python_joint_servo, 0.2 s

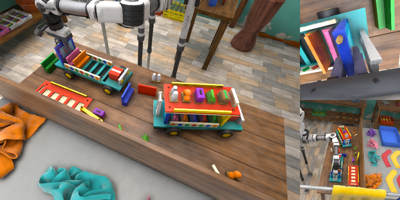R joints 0 103 95 90 77 85 -84, 630 -396 136, 0 0 -100, -10 -99 0, 14. Torso joints 623. Base. Camera 1186 201 721, -56 -12 -82, -30 95 6
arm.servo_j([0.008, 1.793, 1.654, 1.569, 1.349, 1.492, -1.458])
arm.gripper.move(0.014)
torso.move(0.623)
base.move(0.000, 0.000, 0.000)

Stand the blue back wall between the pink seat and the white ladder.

arm.servo_j([0.006, 1.795, 1.653, 1.572, 1.348, 1.492, -1.460])
arm.gripper.move(0.029)
